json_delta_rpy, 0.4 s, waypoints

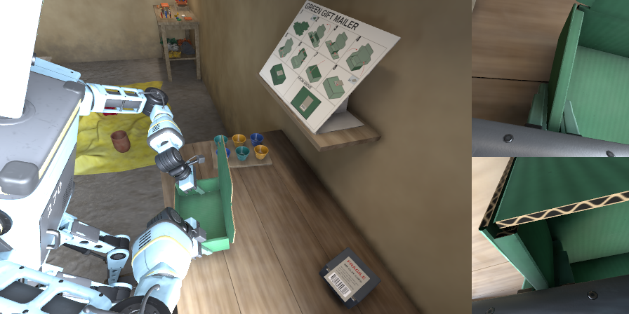R 480 -129 813, 52 -1 -86, 1 100 -1, 9. L 479 122 807, 49 -1 -87, -1 -100 1, 9. Base. Camera 463 -465 1553, 18 70 -69, 98 -18 6

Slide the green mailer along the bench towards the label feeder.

{"right": {"position": {"x": -2.4, "y": 0.2, "z": 1.3}, "rotation": {"roll": 0.5, "pitch": -0.1, "yaw": 0.8}, "grip": 0.00}, "left": {"position": {"x": -0.2, "y": 1.8, "z": -0.6}, "rotation": {"roll": 0.5, "pitch": -0.4, "yaw": 0.4}, "grip": 0.00}, "base": {"forward": 53.2, "left": 8.4, "turn_left": -4.2}}
